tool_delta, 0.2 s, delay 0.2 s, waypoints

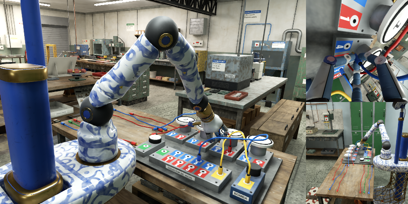R 310 405 916, 51 75 41, 60 -66 46, 10, tips 0 -13 143, 11 6 145, -11 5 145. Base. Camera 1363, 1 26 96, 100 -3 0

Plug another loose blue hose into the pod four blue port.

R500492511499500500490t500504499i477495487m522494487 B500500500
